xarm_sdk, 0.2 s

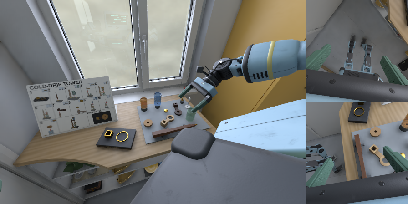R 308 -475 223, 39 58 -71, 84 -54 2, 110. L 350 105 351, 0 0 -100, 0 -100 0, 110. Base. Head -48 36. Camera 164 -65 516, 54 -60 -59, -74 -67 0
right.set_servo_cartesian([308.3, -474.9, 223.3, 178.8, -44.5, 58.2])
right.set_gripper_position(850)
left.set_servo_cartesian([349.7, 105.2, 351.4, 179.9, 0.0, -0.1])
left.set_gripper_position(850)
base.move(0.0, 0.0, 0.0)
head.move(-48.1, 36.0)

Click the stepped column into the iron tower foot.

right.set_servo_cartesian([308.5, -473.4, 214.3, 179.0, -44.0, 58.1])
right.set_gripper_position(765)
left.set_servo_cartesian([349.6, 105.2, 351.5, 179.9, 0.0, -0.1])
base.move(0.1, 0.1, 0.0)
